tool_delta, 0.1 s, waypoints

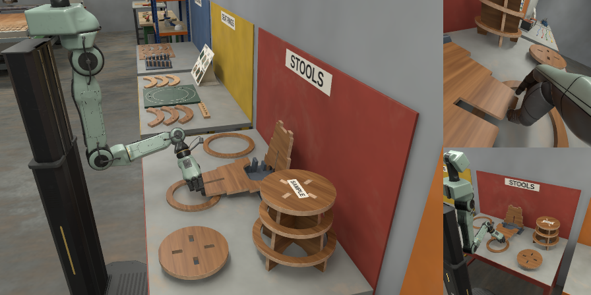R -111 932 1379, 27 96 6, 21 0 -98, 28, tips 19 24 148, 20 88 150, 8 53 89, -13 48 80. Base. Camera 976, -1 46 89, 100 2 0

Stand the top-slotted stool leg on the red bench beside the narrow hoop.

R499500508500500499497t500504500i499498500m500500500r500500500
